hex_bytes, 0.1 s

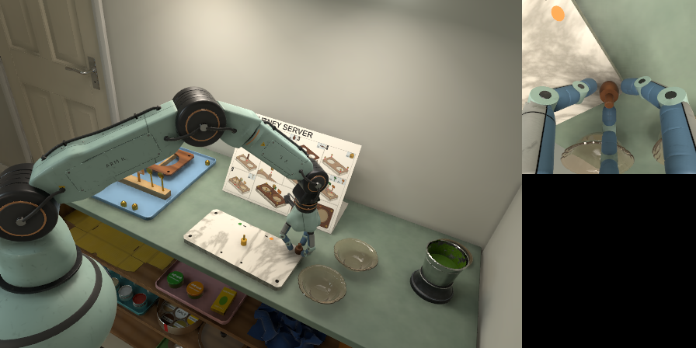R 173 792 793, 1 100 -2, 100 -1 -3, 33, tips 0 -24 147, 21 12 146, -21 13 146. Base. Camera 831, 4 56 83, 100 -7 0

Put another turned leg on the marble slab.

80A7DD74D7FD8017C7C58800800800800800800800800800800800800
